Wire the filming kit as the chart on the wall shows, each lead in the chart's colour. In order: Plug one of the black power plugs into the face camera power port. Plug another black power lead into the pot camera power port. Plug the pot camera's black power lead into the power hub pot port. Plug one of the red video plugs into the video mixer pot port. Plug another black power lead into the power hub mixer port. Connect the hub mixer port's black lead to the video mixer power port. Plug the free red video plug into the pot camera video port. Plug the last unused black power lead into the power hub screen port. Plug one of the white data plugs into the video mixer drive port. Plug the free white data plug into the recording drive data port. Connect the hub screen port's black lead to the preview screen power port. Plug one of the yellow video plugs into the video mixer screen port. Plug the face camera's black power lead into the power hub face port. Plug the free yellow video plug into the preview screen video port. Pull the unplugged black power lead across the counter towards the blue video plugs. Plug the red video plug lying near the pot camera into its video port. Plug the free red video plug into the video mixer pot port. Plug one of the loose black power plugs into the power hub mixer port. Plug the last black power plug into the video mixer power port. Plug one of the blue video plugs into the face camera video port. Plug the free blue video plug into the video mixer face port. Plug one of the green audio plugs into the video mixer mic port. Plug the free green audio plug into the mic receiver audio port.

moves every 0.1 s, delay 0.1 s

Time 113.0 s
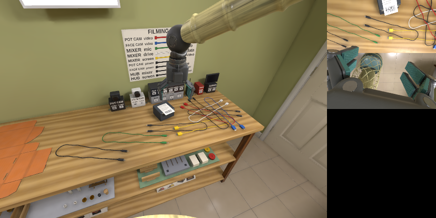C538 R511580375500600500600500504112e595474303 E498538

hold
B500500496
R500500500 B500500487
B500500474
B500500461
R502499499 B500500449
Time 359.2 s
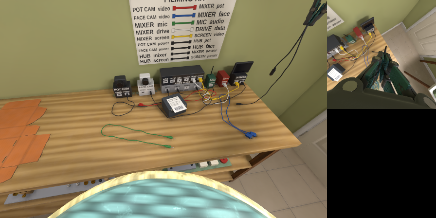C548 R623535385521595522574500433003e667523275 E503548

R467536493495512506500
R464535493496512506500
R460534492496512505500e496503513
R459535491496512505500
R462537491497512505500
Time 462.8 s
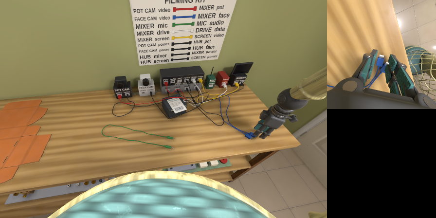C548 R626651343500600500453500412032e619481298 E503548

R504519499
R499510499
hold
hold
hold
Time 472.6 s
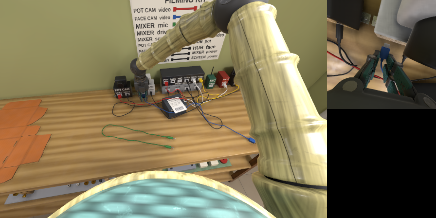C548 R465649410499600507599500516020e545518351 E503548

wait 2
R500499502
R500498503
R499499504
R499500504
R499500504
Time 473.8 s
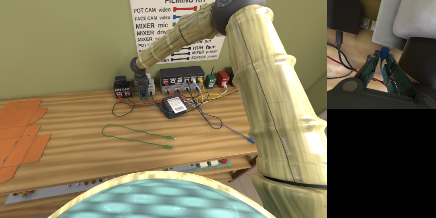C548 R465649413499600507599500517020e544520352 E503548

R499499508
R499500509
R499500509
hold
hold
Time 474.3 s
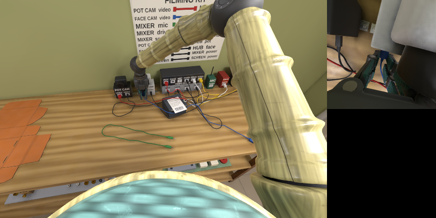C548 R464649415499600506599500516020e544521352 E503548

R500500502
R500500499
R501500498
hold
R501499498
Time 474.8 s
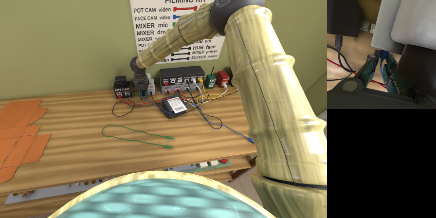C548 R465649414499600508599500517020e544520351 E503548

hold
hold
R500499499500500500500
hold
hold
hold
R500500500
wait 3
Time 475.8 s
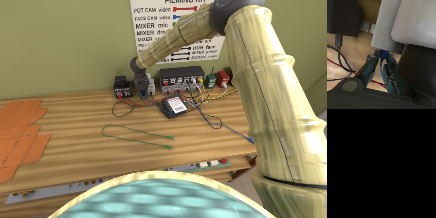C548 R465649414499600508599500517020e544520351 E503548

R500500500500500500522
hold
hold
hold
R500496498
R500485495
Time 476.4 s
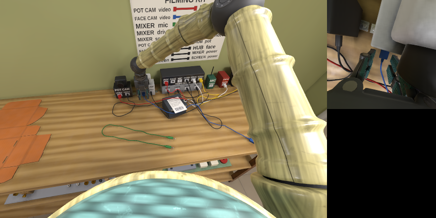C548 R465649414499600508599500517042e544520351 E503548

R501470492
R502456491500501500500e512473487
R504446489500502500500e516468483
R510445482499504500500e518463478
R517448476499507500500e521459473
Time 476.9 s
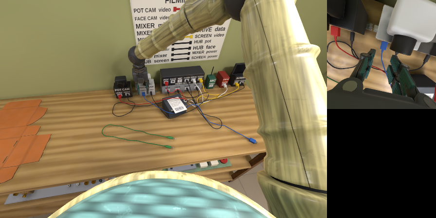C548 R466628409499600509599500515042e551503342 E503548

R527454471499512500500e524458470
R536462469499516500500e527459468
R545474469499521500500e528463467
R552484471499525500500e528467467
R555491473498527500500e526472468
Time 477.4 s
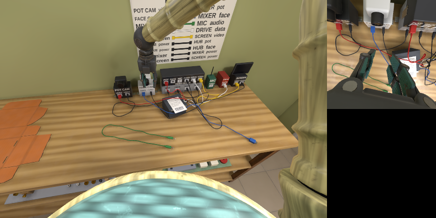C548 R485608394501600509599500486042e565482325 E503548

R558496475498528500500e524475468
R558499475498529500500e521478469
R558500475499529500500e520479469
R558500475499529500500e519480469
R558500475499528500500e517482469
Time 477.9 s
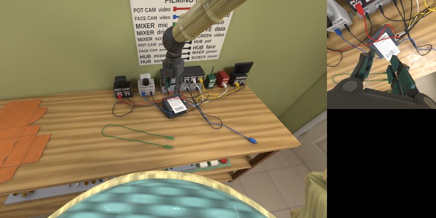C548 R516606380503600506578501437042e577469307 E503548

R558500476499528500500e516484469
R558500476499529499500e515486470
R558500476499529499500
R558501475499529500500
R557504475499528500500e512490474
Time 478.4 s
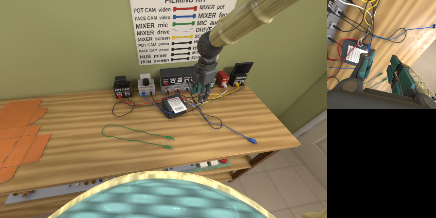C548 R547606367505600503535501406042e586461290 E503548

R556507475500528500500e511493478
R556512475500528500500e508495482
R555517475499527500500e506497489
R553522475499526499500e505500496
R552527476500525499500e504503503
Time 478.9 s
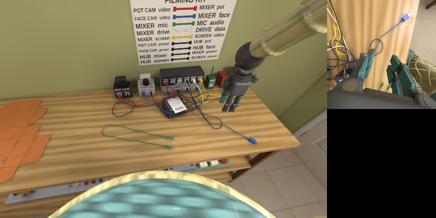C548 R577612354503600500485500401042e593460281 E503548

R550531476500524499500e505506509
R547532476500523499500
R542531479500520499500
R536528481500517499500
R529523485500514499500
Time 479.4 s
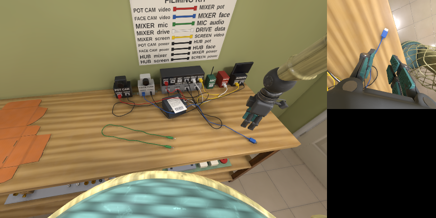C548 R602628342503600498446500416042e598464287 E503548

R521516489500510499500
R511508494500505499500
hold
hold
hold
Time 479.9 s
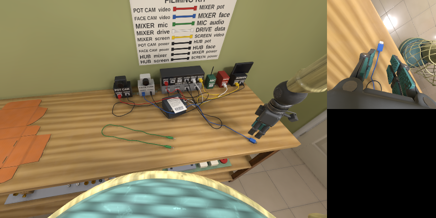C548 R610634338503600498436500423042e600466290 E503548

R501510502e505507509
R503520503500498500500e508514519
R504529504500497500500e507519528
R504532504500497500500
R502531503
